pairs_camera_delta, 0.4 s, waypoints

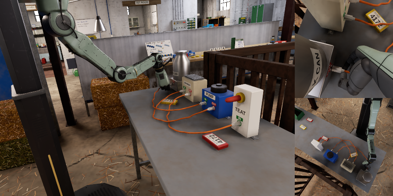R 161 -93 1506, 28 38 88, 14 89 -43, 0, tips 22 42 129, 24 68 131, 8 52 89, -14 48 79. Base. Camera 482, -9 -94 -34

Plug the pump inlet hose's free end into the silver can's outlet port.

position x=+13 y=-4 z=+0 rotation rx=-0.7 ry=+1.5 rz=+2.8 grip=+1 thumb thumb_x=+0 thumb_y=+8 thumb_z=-3 index index_x=+2 index_y=-9 index_z=-4 middle middle_x=+0 middle_y=+0 middle_z=-4 ring ring_x=+0 ring_y=+0 ring_z=-4 | base forward=+0 left=+0 turn_left=+0.0
